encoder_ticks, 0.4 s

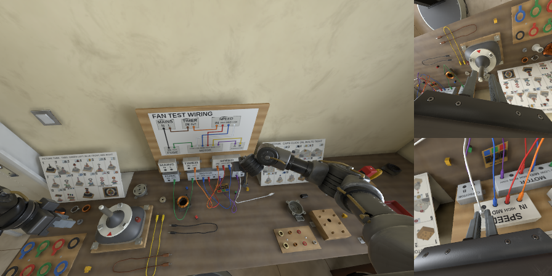R joints 53 35 -70 100 -60 -56 126, 593 -217 225, 57 1 -82, -2 100 0, 11. L joints 110 89 -114 138 -76 -7 110, 326 449 352, 17 -10 -98, 47 88 -1, 28. Torso joints 921. Base. Camera 134 -6 864, 74 -6 -67, -7 -100 0
2656,2452,1249,3187,1365,1412,3486,11,3299,3060,748,3617,1185,1972,3295,28,921,0,0,2048

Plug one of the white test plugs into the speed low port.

2648,2455,1241,3176,1404,1416,3449,0,3299,3060,748,3618,1185,1972,3296,28,921,0,0,2048
